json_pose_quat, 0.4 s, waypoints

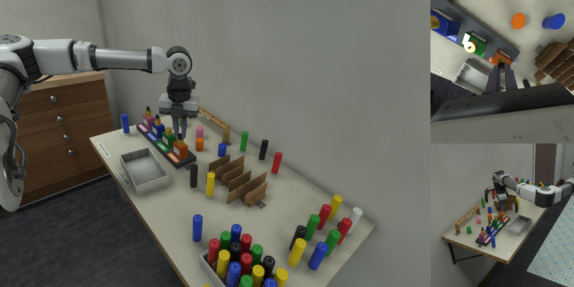R 684 192 109, 0 0 -100, 70 -71 0, 12. Base. Camera 323 -357 521, 57 60 -56, 76 -65 7
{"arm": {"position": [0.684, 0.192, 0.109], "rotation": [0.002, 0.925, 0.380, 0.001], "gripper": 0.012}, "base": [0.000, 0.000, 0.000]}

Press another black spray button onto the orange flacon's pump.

{"arm": {"position": [0.683, 0.192, 0.114], "rotation": [0.001, 0.925, 0.380, -0.003], "gripper": 0.000}}
